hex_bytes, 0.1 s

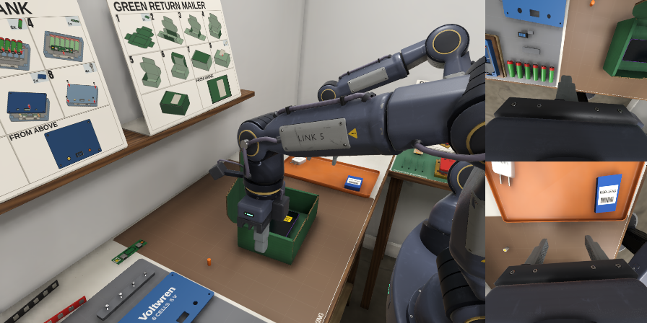R 268 477 978, -1 100 0, 89 0 -45, 73. L 37 420 484, 0 100 0, 45 0 89, 0. Base. Camera 593, 0 45 89, 100 0 0

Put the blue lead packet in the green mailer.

8899218127F47FF7F0556800800800800800800FEE800800800
